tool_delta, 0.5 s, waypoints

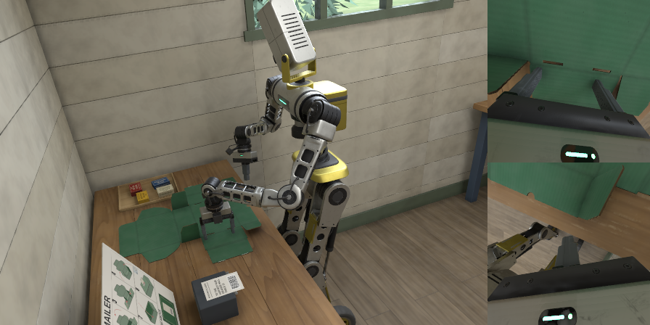R -73 831 1479, -1 94 -33, -79 19 58, 0. L -188 877 1147, 0 100 1, 97 0 25, 98. Base. Camera 892, -5 45 89, 99 10 0

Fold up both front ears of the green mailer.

R508557491499510541500 L493502512500499499501 B500500500
